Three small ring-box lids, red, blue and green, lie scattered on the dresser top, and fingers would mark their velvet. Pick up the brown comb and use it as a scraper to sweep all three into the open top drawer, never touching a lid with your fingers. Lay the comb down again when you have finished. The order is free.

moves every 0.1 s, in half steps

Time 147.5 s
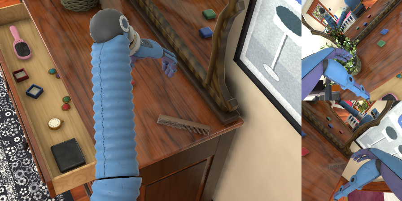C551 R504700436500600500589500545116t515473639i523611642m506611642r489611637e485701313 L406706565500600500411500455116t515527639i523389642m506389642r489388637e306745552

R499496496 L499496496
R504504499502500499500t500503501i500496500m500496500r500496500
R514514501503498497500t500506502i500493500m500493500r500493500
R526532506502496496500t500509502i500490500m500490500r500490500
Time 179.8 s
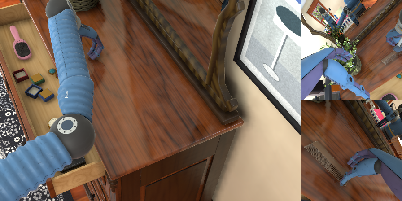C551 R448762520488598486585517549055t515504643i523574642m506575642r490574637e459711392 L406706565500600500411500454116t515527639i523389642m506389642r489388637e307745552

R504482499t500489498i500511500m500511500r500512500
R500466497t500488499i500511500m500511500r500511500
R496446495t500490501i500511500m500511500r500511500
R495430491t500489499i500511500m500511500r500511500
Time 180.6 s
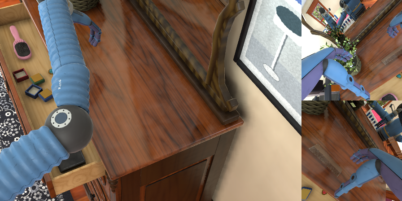C551 R444741513489598486585517549111t515477640i523603642m506602642r490604638e460695386 L406706565500600500411500454116t515527639i523389642m506389642r489388637e307745552

R457444432i500508500m500509500r500508500e510458465
R462454441e499444469
R472466455e496454477
R479474470e496478490
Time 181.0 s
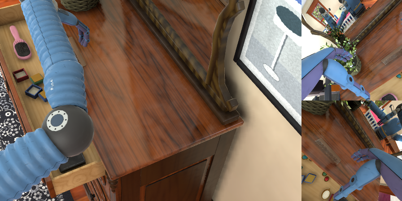C551 R435731501489598487585516549116t515472638i523611642m507611642r490611638e461684377 L406706565500600500411500454116t515527639i523389642m506389642r489388637e307745552

R490486485
hold
hold
R499496496
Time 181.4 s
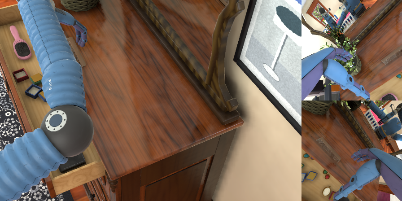C551 R434730499488598486585517549116t515473639i523611642m507611642r490611638e461683376 L407706565500600500411500454116t515527639i523389642m506389642r489388637e307745552

hold
hold
hold
hold
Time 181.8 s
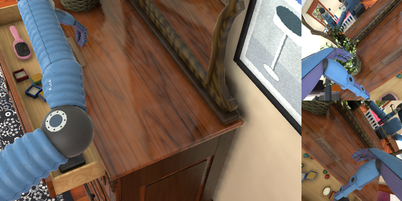C551 R434730499488598486585517549116t515473639i523611642m507611642r490611638e461683376 L406706565500600500411500454116t515527639i523389642m506389642r489388637e307745552

hold
hold
hold
hold
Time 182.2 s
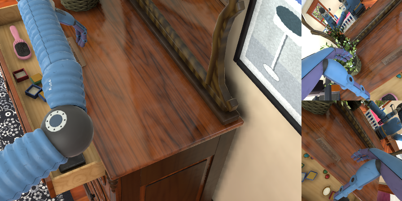C551 R434730499488598486585517549116t515473639i523611642m507611642r490611638e461683376 L406706565500600500411500454116t515527639i523389642m506389642r489388637e307745552

done
